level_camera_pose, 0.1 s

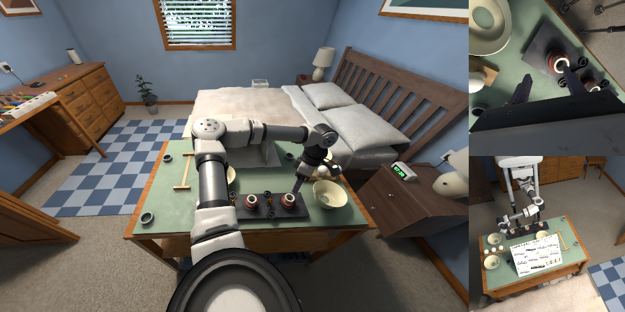R 256 527 363, -13 98 -17, -58 -21 -79, 62. Base. Head 0 45. Camera 658, 0 71 71, 100 0 0
R564632341487598483442479421062 B500500500 E500500

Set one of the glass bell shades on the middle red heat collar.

R569631345494595470481469407062
